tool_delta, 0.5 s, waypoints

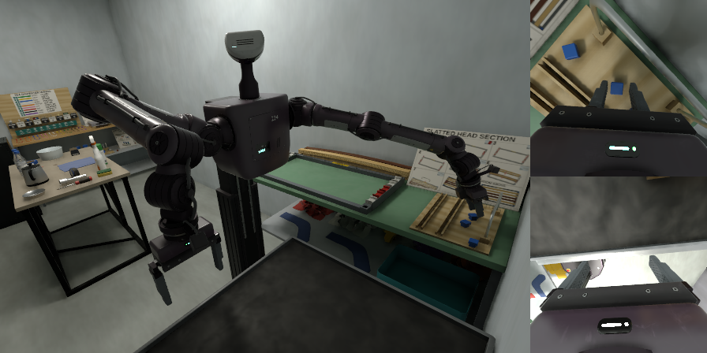R -182 399 409, 0 100 0, -73 0 -69, 110. L 754 589 859, 37 93 -4, -11 0 -99, 39. Base. Camera 1441, -4 40 91, 100 9 0

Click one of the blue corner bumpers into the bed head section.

R500500500500500500500 L494498511500500500500 B500500500
